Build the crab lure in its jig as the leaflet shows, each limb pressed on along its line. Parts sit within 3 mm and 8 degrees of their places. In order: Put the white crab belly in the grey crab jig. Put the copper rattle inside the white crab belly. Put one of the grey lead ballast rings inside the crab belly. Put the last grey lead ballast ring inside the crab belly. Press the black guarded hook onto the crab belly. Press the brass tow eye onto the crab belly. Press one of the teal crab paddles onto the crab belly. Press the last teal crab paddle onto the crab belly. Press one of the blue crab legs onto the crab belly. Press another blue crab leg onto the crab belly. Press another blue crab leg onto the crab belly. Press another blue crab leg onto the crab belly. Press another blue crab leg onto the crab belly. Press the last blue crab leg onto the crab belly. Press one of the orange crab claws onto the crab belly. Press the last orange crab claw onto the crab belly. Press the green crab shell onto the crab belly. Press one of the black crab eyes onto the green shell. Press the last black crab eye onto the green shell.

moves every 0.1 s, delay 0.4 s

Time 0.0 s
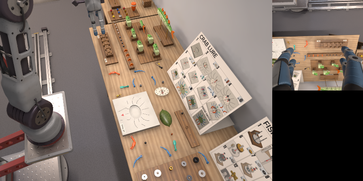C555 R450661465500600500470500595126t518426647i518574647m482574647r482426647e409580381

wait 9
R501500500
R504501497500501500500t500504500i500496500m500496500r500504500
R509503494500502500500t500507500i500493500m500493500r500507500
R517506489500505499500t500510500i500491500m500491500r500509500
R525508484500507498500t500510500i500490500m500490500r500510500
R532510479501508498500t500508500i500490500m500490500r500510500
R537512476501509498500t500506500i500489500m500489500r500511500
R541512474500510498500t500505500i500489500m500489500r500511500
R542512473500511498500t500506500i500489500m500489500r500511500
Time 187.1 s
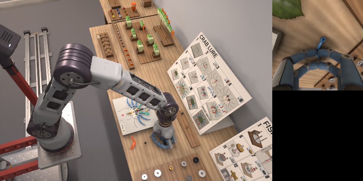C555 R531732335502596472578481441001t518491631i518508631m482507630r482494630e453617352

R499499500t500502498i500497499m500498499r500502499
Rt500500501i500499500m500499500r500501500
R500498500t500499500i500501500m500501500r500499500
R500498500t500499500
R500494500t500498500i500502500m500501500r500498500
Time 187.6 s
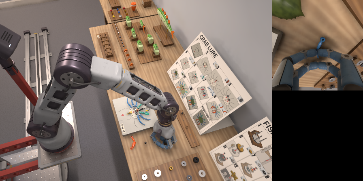C555 R531733335502596472578481441001t518491631i518508631m482507630r482494630e453617352

R500491500500501500500t500499500i500502500m500502500r500497500
R501492501501504500500t500496499i500505500m500505500r500494500
R501496502501509500500t500494499i500507499m500508500r500492500
R502497503502516499500i500506500
R502496505502521498500t500498500
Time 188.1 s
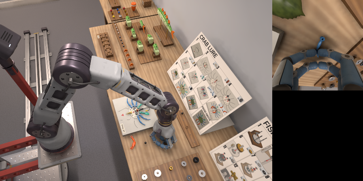C555 R531731335502596472578481441004t518489631i518509631m482508630r482492630e452616352

R503495506502524497500
R503496507502524497500
R503497505502519498500
R502498503501513499500
R501499502500507499500
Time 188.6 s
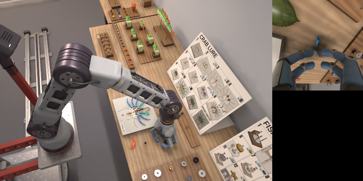C555 R532728336498597475562482423016t518484630i518516631m482516630r482484630e453617352

R501499501500503500500
hold
hold
hold
R500501500
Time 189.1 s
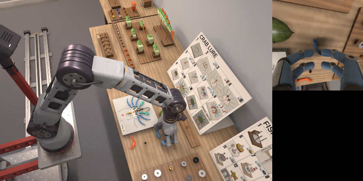C555 R533727339495597478540482410016t518484630i518516631m482516630r482484630e454618352

R499504500500499499500
R499506500500498499500
R499506499500497500500
R500506499500497500500
R500506499
R499506500500499499500
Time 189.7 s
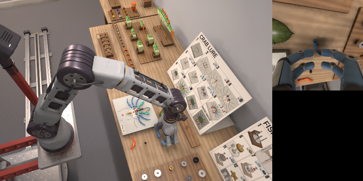C555 R533728338495597478540482410016t518484630i518516631m482516630r482484630e454618352

R499507500500499500500
R500506500
R501506500
R500504500
R500505500
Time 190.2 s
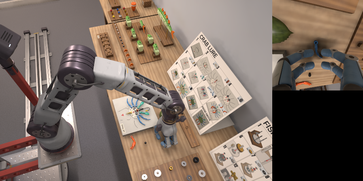C555 R532731338496597478543482412016t518484630i518516631m482516630r482484630e455618352

R500504500
R500500500
Rt500499502
Rt500498502
Rt500499500
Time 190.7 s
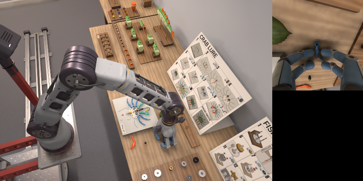C555 R533733338496597478544482412016t518485630i518516631m482516630r482484630e456619352

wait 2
Rt500500501
Rt500503501i500496500m500497501r500504500
Rt500505500i500495500m500496500r500505500
Ri500495500m500495500
Rt500504500i500495500m500495500r500505500
Rt500503500i500495500m500495500r500505500
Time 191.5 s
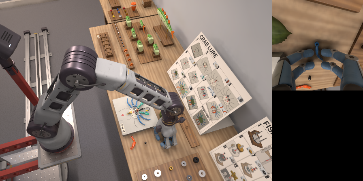C555 R533733338496597478544482412015t518485630i518516631m482516630r482485630e456619352

Rt500503500i500495500m500495500r500505500
Rt500504500i500495500m500495500r500505500
Rt500500499i500499499m500499500r500501500
Rt500501498i500495497m500497498r500503498
Rt500502498i500494496m500496497r500504497
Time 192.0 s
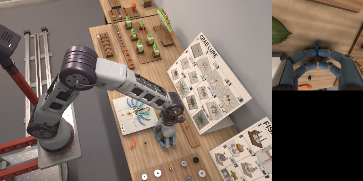C555 R533733338496597478544482412002t518491631i518508631m482508631r482492631e456619352

R500497500t500504498i500494497m500495497r500505497
R500493500
R500487500
R500483500
R500485500
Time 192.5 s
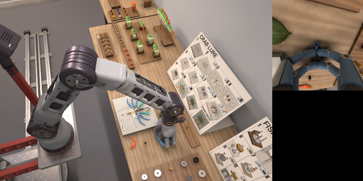C555 R533733338496597478544482412001t518490631i518507631m482507630r482494630e456619352

R500492500
hold
hold
R499500500
R496498502500497500500
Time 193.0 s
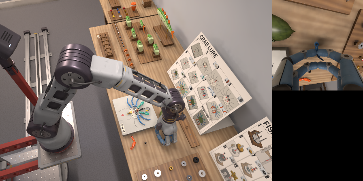C555 R533727338496597478544482412001t518490631i518507631m482506630r482494630e453617352

R490495505500493500500
R481492511500485501500
R472491516500478501500
R462491522500470501500
R456493525500464502500
R453497528499461502500
